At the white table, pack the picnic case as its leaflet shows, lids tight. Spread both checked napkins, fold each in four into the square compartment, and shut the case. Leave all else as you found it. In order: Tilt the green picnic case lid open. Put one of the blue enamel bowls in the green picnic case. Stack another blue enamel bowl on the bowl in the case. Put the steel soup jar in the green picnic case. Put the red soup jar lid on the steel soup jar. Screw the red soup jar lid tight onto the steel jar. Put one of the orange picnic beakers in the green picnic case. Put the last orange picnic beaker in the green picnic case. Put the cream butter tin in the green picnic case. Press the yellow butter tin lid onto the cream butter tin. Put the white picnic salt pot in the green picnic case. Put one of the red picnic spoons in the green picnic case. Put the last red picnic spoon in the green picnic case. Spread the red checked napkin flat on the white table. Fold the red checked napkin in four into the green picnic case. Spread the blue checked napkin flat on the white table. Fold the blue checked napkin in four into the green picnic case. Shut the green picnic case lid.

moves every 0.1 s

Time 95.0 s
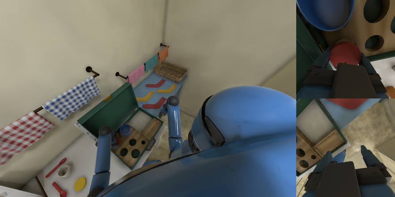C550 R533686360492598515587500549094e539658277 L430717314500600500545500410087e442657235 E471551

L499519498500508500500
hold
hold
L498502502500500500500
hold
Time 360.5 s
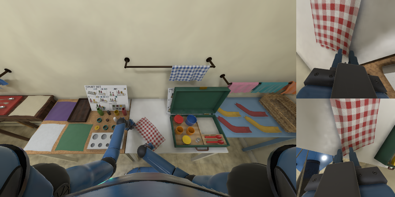C551 R508738302530592526569460560024e552658236 L464738353531591526431540441024e445656255 E500550

R497488495497500503500 L498487496497500504500
R498485496497500504500 L498484497496500505500
R500483499496499505500 L500483498496499505500
R507486505495496505500 L501485498496496504500
R515489512495492504500 L502489497495492504500
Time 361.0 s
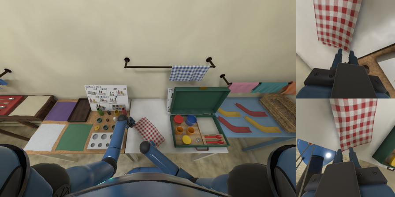C551 R508729303521596519571471564024e556658234 L463729352522595520429530436024e446656255 E500550

R518490517495489505500 L503490496494489505500
R517491519495488505504 L503491496494488506504
R513495520495487504500 L504494495495487505500
R507498521496485503510 L504498493495486503510
R504500521497485501500 L504501491496485502500
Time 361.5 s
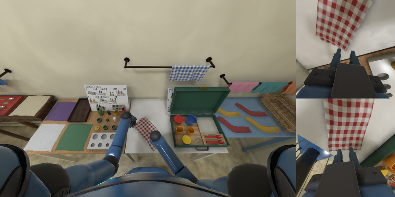C551 R516725315509599513555485582024e554658233 L465725350509599514445516418034e448656257 E500550

R503501522498485500516 L504501490497485501506
R503501522497485500500 L504501488497485501500
R503500522497485501521 L505501487497485501505
R502500522498485501500 L506501486497485501500
R502501521498484501520 L505501486497485501506
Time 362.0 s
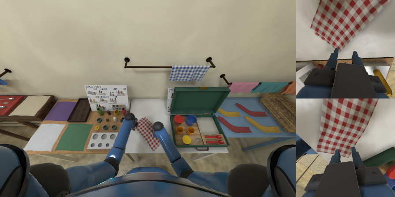C551 R518725327504599509532490594038e549658243 L467725345504599510469511406045e449656254 E500550

R501501519497484501500 L505501486497485501500
R500501517497485501505 L506501487497485501505
R500500515497485500500 L506501488497485501500
R500500512498485500500 L507501488497485501500
R498501510499485500500 L508501489498485500500
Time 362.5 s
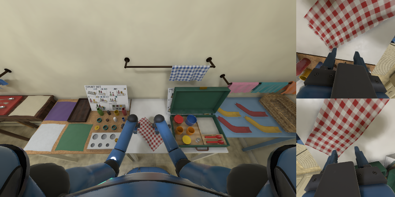C551 R519725338500600504499496600056e546656254 L471725338500600504501504400056e449656252 E500550

R497502510499485500500 L509502490499485500500
R496503509499485500500 L509503491499485500500
R494503509500484500500 L510504492499485499500
R492505508500484499500 L511505492499484499500
R490505507500485499500 L511506492499484500500
